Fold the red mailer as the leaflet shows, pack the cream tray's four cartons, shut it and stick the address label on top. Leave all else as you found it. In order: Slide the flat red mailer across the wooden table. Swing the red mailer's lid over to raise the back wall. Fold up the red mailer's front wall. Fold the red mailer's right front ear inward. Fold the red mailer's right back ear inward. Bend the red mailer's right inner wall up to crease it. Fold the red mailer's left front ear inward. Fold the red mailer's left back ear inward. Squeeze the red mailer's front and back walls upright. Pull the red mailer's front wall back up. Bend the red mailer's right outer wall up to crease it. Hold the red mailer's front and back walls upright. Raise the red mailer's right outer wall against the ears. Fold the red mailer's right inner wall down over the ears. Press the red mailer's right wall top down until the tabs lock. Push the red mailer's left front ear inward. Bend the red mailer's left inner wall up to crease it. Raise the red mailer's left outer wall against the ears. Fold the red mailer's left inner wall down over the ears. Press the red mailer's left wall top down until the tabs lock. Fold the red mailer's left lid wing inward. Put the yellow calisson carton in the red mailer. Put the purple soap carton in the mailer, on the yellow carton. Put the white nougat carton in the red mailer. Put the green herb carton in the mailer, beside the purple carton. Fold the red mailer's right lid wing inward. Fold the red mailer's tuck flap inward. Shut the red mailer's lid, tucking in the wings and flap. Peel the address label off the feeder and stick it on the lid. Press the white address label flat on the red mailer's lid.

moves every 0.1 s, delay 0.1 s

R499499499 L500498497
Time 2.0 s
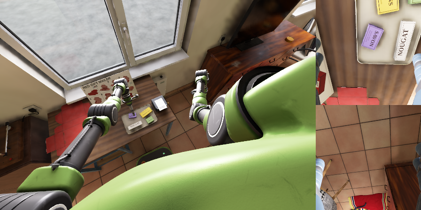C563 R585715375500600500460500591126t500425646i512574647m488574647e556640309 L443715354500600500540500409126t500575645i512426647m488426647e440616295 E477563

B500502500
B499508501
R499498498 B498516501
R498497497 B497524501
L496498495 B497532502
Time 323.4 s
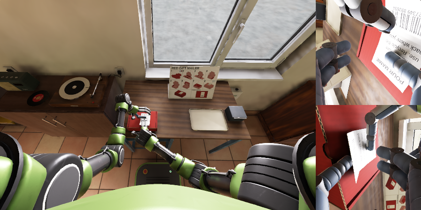C557 R474698334491549587501413549033t500470648i512520647m488520647e551653247 L477698352582558497443580484049t500533645i512467647m488467646e444649270 E500558

R499494479t500510497
Rt500511497
Rt500511496
R500496493499500500500t500511496 Lt500528500
hold
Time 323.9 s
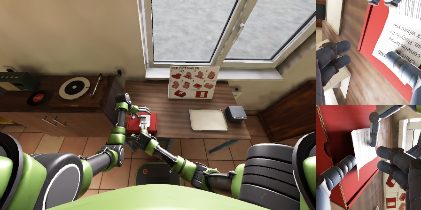C557 R474697330491549587501413549028t500475647i512520647m488520647e553653246 L477698353581558498442580484050t500534645i512467647m488467646e444649271 E500558

Rt500510496
R500497496498500500500t500510496
R500497497495500500500t500510496
R500498499490500500500
R500499502484500500500
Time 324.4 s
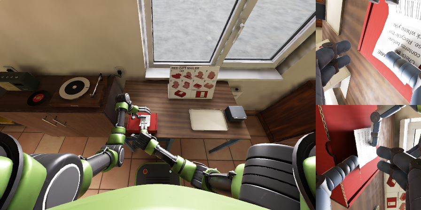C557 R474697330492552585501415552024t500479645i512520647m488520647e552653247 L477698353581558498442580484050t500534645i512467647m488467646e444649271 E500558

R500500504479500501500
R500501506476500501500t500505498
R500503508475500501500t500497502
R500505509475500500500t500494503 Lt500528499
R500505509475500500500
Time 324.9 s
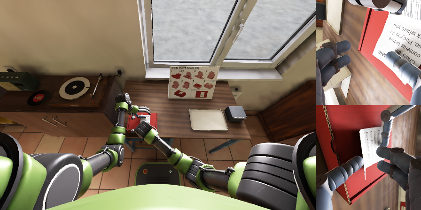C557 R474699332491576564502436577022t500481645i512520647m488520647e545652253 L477698354581558498442580484050t500534645i512467647m488467646e444649272 E500558

R500504509477500501500
R501503507479500501500
R501503503485500501500
R500502498491500500500
R500501494
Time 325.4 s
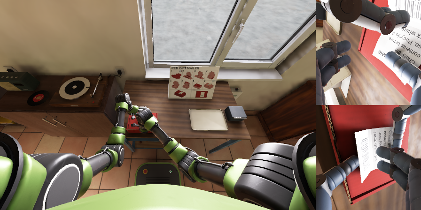C557 R475701333491588546502454589023t500479646i512520647m488520647e539650262 L477698353581558498442580484050t500534645i512467647m488467646e444649271 E500558

R500500492498500500500
R500500492 Lt500529499
R501500492
hold
hold
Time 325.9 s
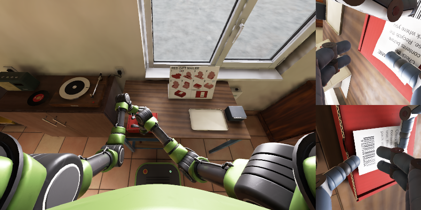C557 R474701330491589544502456590023t500479646i512520647m488520647e540650260 L477698353581558498442580484050t500534645i512467647m488467646e444649271 E500558

R500500499
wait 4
R500501502
hold
hold
R500501501
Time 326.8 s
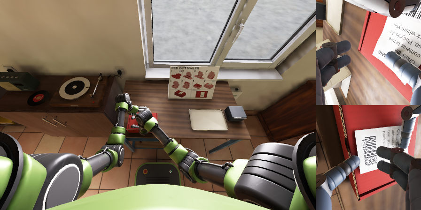C557 R474701330491589544502456590023t500479646i512520647m488520647e540650260 L477698353581558498442580484050t500534645i512467647m488467646e444649271 E500558

hold
hold
R504494495t500492500i500508500m500508500
R508488489500499500500t500483500i500517500m500517500
R515481485501498501500t500483500i500517500m500517500 L501507498500499499500
R523478488503495503500 L501505498500498499500
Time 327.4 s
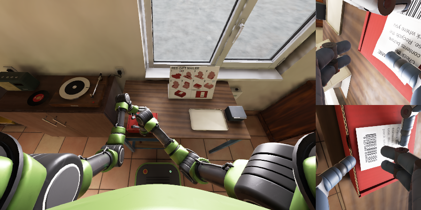C557 R476698328490589545501455589049t500466646i512532647m488532647e542651258 L477698353581558498443580484050t500534645i512467647m488467646e444649271 E500558

R535477500508490507500m500506500
R546477514513485511500
R556477525519480512500 L501506498499499500500
R562476531523477511500i500501500 L501506497
R565475533526475508500 L500507493
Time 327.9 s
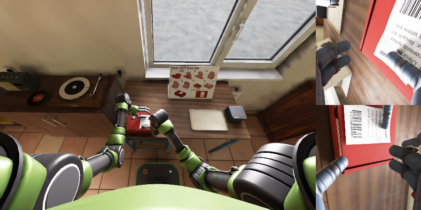C557 R493689333469578555491440580059t500461646i512537647m488538647e554653246 L477697353582558500443580483052t500536646i512467647m488467646e444649270 E500558

R565475533527474504500 L500507487t500526499
R561476532527476500500 L500508482t500525500
R556478529525478497500 L500508478
R545482524521483495500 L500508476t500524500
R535487518516487494500 L500508477
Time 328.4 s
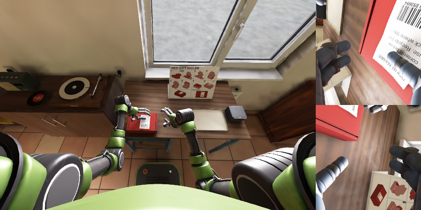C557 R515679345448557564472418550059t500461646i512538647m488538647e557652236 L477697349581558501443580484052t500536646i512467647m488467646e444650265 E500558

R521492512 L500508482t500523499
R511496506
R504498502502499499500 L500508492
Lt500522499
hold
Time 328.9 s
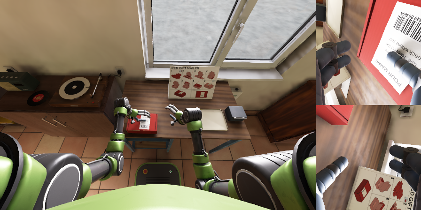C557 R520677348445553565466415541059t500461646i512538647m488538647e556652236 L477698346581558501443580484051t500535646i512467647m488467646e444651262 E500558

hold
hold
L501507494t500522500
hold
R499499499
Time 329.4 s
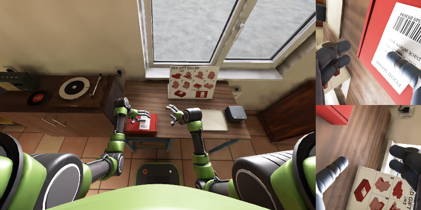C557 R520677348446553565466415541059t500461646i512538647m488538647e556652236 L477698345581558500443580484051t500535646i512467647m488467646e444651262 E500558

hold
R499499499
Lt500521500
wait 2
L501506490498501499500
L501505486498502499500
L501506480
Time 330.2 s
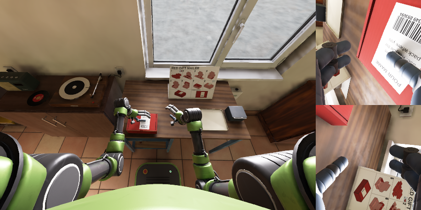C557 R520677348446553565466415541059t500461646i512538647m488538647e556652236 L477698344581558500443580485051t500535646i512467647m488467646e444651261 E500558

L500506476t500520500
L500506472
L500507470
L500507470t500519500
L501507471
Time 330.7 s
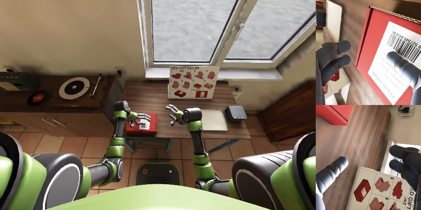C557 R520677348446553565466415541059t500461646i512538647m488538647e556652236 L477698336582558499443581485051t500535646i512467647m488467646e444652253 E500558

L507507476
L514506483
L519506492t500519501
L521505500
L518505509t500518501
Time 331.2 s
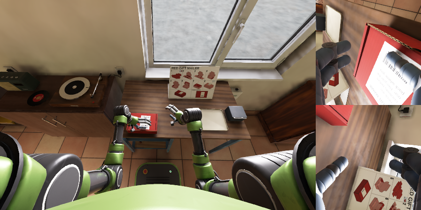C557 R520677348446553565466415541059t500461646i512538647m488538647e556652236 L480698331581558499442580485051t500536645i512467647m488467646e445653249 E500558

L513505517
L508505522t500517501
L505505526
L503504527t500517501
L502504528t500517501
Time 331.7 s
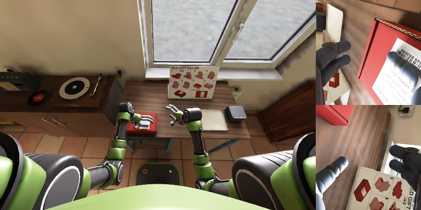C557 R520677348446553565466415541059t500461646i512538647m488538647e556652237 L483698338581558498442580484051t500535646i512467647m488467646e445652257 E500558

L501503527
L501503527t500516501
L501503527
L501503527
L501503527t500516500
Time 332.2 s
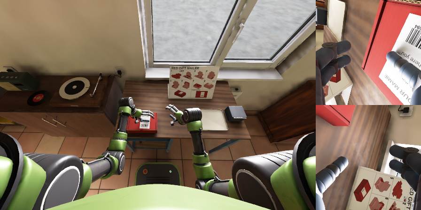C557 R520677348446553565466415541059t500461646i512538647m488538647e556652236 L484698348582558497443580483051t500535646i512467647m488467646e445650267 E500558

L501503524t500515500
L501503518
hold
Lt500514500
Lt500513500
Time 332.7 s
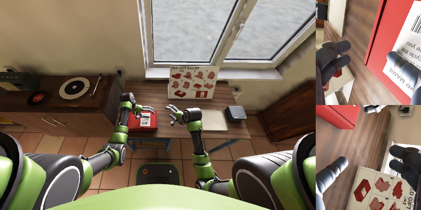C557 R520677348446553565466415541059t500461646i512538647m488538647e556652236 L484697355582558497443580483052t500536646i512467647m488467646e446648273 E500558

L500504501
Lt500512500
R499500500t500496500i500504500m500504500
R497502500502497502500t500487500i500512500m500512500
R493503500503493505500t500480500i500520500m500520500 Lt500512501
R489506500505486508500
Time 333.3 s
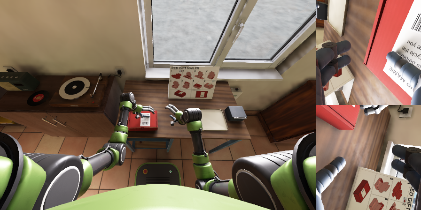C557 R519677348443552564466414539079t500451646i512547647m488547647e556652236 L484698355582558498443580483051t500535645i512467647m488467646e446648273 E500558

R484507500507481511500
R480510500509476514500 Lt500511501
R477512501510473517500
R477513501510471518500
R477513502511471518500
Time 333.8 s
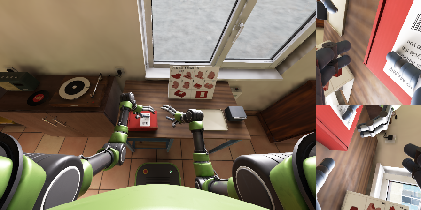C557 R511681348418532547474406520100t500441646i512558647m488558647e555653239 L484698355582558498443580483051t500535646i512467647m488467646e446648273 E500558

R478513503511472517500 Lt500510501
R479513503510475516500
R477516502507481512500
R476520501505487508500
R479520500 Lt500510501
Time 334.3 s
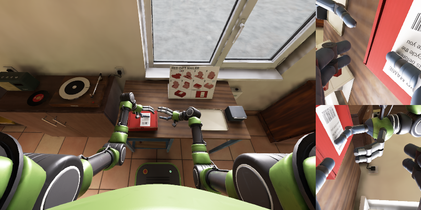C557 R502686348403510521490401503100t500441646i512558647m488558647e555652251 L484698355582558498443580483051t500535646i512467647m488467646e446648273 E500558

R484519499
R491517499
R495515499 L500503501
R498510500500500500500 L500503507501499500500
L499503514501497500500t500509501
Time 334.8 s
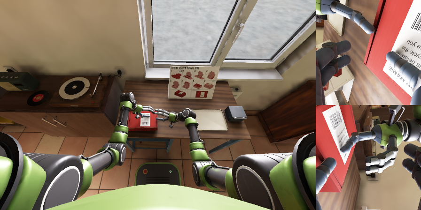C557 R498692348402509518491400501095t500446646i512558647m488558647e554652254 L484698355582558498443580483051t500535646i512467647m488467646e446648273 E500558

Rt500494499 L498502520501496500500
Rt500492499 L495502521501495499500
Rt500490498 L489502517
Rt500488498 L482502510
Rt500487498 L477503505500499500500
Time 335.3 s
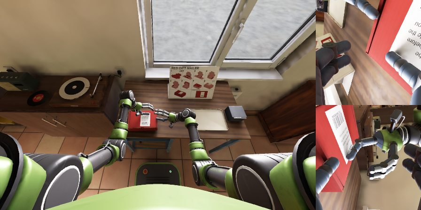C557 R497693348402509518491400501093t500448646i512558647m488558647e554652254 L482698362582557502444581481050t500534646i512467647m488467646e445646278 E500558

Rt500486497 L475502501
Rt500485497 L474502500
Rt500484497 L475502498t500511501
R500503499t500483496 L477502494
Rt500482496 L482503489
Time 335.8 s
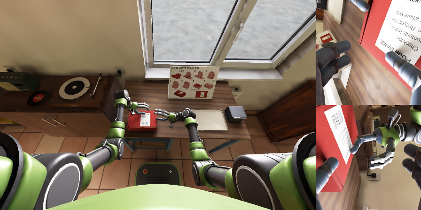C557 R497692348402509518491400501094t500446646i512558647m488558647e554652254 L472698362582557502444581481050t500534646i512467647m488467646e442646278 E500558

Rt500481496 L488503483t500511500
Rt500480496 L493504478
Rt500479495 L497504475
Rt500479495 L499504474
Rt500478494 L500504474t500511501
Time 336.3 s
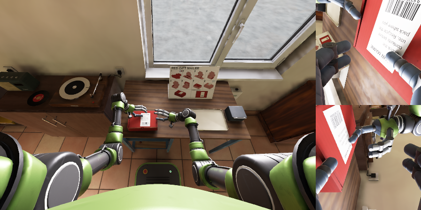C557 R498692348402508518492400501096t500445646i512558647m488558647e554652254 L470698355582558503444581482050t500534645i512467647m488467646e442649271 E500558

L501504474
Rt500477494 L501504473
Rt500477493 L501505473t500511501
Rt500476493 L501505473
Rt500475493 L501505473
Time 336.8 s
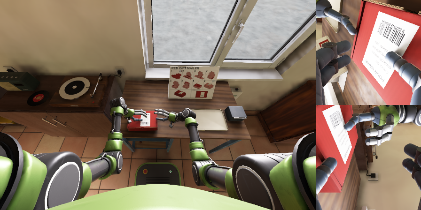C557 R497692348402508518492400501097t500444646i512558647m488558647e554652254 L470698346581558503444580482050t500534645i512467647m488467646e443651262 E500558

Rt500475493 L501505473
R500506499t500475492 L502505474t500512501
Rt500475492 L507505479
Rt500474492 L513505484
Rt500474492 L519505491
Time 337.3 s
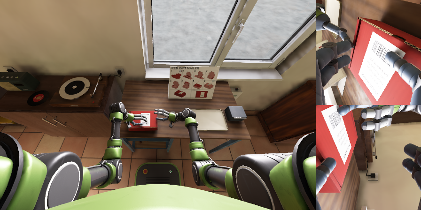C557 R497691348402508518492400501098t500443646i512558647m488558647e555652255 L472699338581558503443580482049t500533645i512467647m488467646e444652254 E500558

L523504495
Rt500474491 L526504498t500513501
Rt500474491 L527504499
Rt500473491 L527505500
L525505500
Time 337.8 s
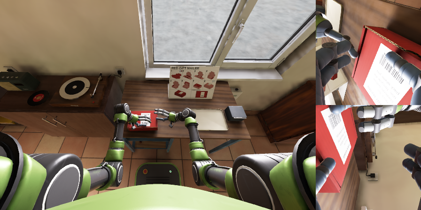C557 R498691349402508518492400501099t500442646i512558647m488558647e555652255 L480699337581558503443580481050t500534645i512467647m488467646e445652253 E500558

L518505500
Rt500473491 L512505500
hold
hold
hold
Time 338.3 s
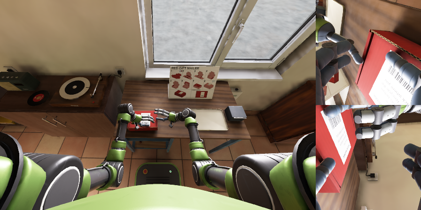C557 R498691349402508518492400501099t500442646i512558647m488558647e555652255 L484699337581558503443580481050t500534645i512467647m488467646e445652253 E500558

Rt500472491
R501506499t500468489i500504500m500504500 L503503500t500517501i500495500m500496500
R502499499t500460485i500512500m500512500 L501497500t500527499i500487500m500487500
R505491499t500459484i500515500m500515500 L498488500t500539496i500479499m500479500
R516483499t500463486 L488479499t500547493i500474500m500474500
R529477499499501498500i500506500m500506500 L475472499t500555487i500477500m500473500
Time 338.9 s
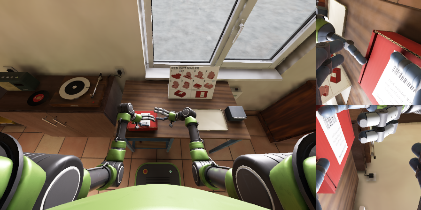C557 R498687348402507518493400501126t500426645i512572647m488572647e555652254 L484695337582558503444581481084t500550646i512449647m488449647e445652253 E500558

R541472496498505494500t500476487 L462468501501497499500t500549485i500481501m500482501
R546464495497510490500t500499500 L452467503503495498500t500536485i500488500m500489500
R546463491495516485500t500517510 L442468506507490496500t500521488i500491499m500493499
R543465488494519482500t500519511 L437468508510487495500t500497502m500496499
R536471488494519483500t500514507 L434469510511484494500t500483511
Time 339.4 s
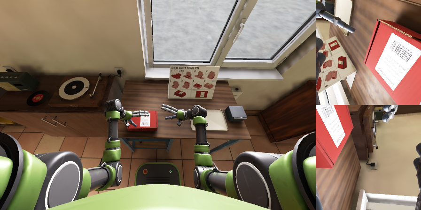C557 R515676346407522530480402508126t500418642i512574647m488574647e555653244 L466682338583555513448583481126t500596633i512427647m488427647e443652250 E500558

R528478491496515486500t500507503 L433472511511483494500t500481512
R518487495497510491500 L431477512509482496500t500485508
R510494498 L430483512507481497500
L432489510504481499500
L436493507502483499500
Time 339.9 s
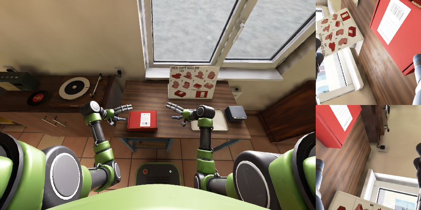C557 R522671345416534541469406515126t500424645i512574647m488574647e555653240 L439674343579547538457588479126t500575645i512426646m488427646e441652251 E500558

L447495505501486500500
L460497503500489500500
L476498502
L488499501
hold
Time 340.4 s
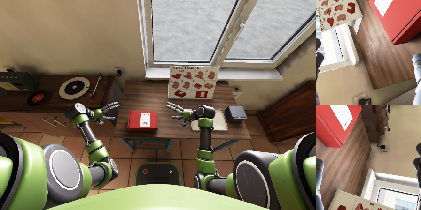C557 R522671345416535541469406515126t500424645i512574647m488574647e555653240 L424672345573547549461588474126t500575645i512426646m488427646e438652254 E500558

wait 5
R501500498
hold
hold
hold
hold
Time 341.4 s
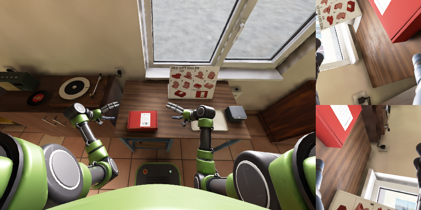C557 R522671344416535541469406515126t500424645i512574647m488574647e555653240 L423673345573547549461588474126t500575645i512426646m488427646e438652254 E500558

hold
hold
hold
hold
hold
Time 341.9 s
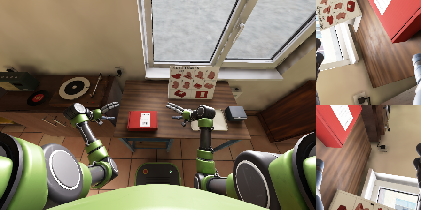C557 R522671344416535541469406515126t500424645i512574647m488574647e555653240 L423673345573547549461588474126t500575645i512426646m488427646e438652254 E500558

hold
hold
hold
hold
L501499499
done
